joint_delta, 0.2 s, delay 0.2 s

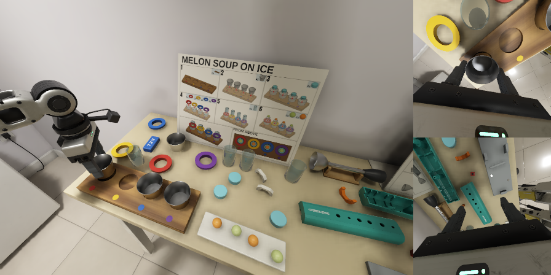R joints 100 92 -88 130 -82 100 -36, 293 -362 162, 0 0 -100, -96 27 0, 79. L joints 65 80 -70 114 84 -87 -28, 366 371 68, 0 0 -100, -87 -49 0, 67. Torso joints 382. Base. Head 10 42. Camera 122 15 441, 73 13 -67, 17 -98 0

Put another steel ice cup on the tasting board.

L483497491496485523501492 B500500500
